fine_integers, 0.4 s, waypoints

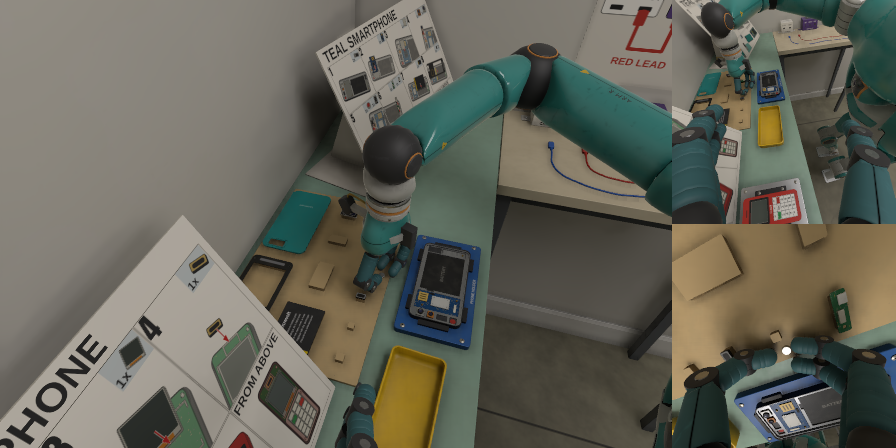R 498 -203 6, 0 -1 -100, -36 -93 1, 13, tips 0 -15 129, 12 15 131, -12 14 131. L 387 122 217, -12 -85 -51, -97 20 -11, 126, tips 0 75 145, 12 -74 147, -12 -74 147. Camera 430 236 536, 23 -69 -68, -95 -30 -2
49836,-20286,647,30838,-5682,-13,1282,0,-1545,12939,1151,1466,13071,-1152,1427,13101,38740,12208,21674,13611,-17849,9062,12610,0,7516,14543,1152,-7410,14652,-1152,-7410,14652

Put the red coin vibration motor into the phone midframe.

49355,-20287,611,30838,-5683,-10,1310,0,-1565,12946,1151,1481,13064,-1152,1442,13094,38739,12209,21675,13611,-17850,9062,12610,0,7516,14544,1151,-7410,14652,-1151,-7410,14652
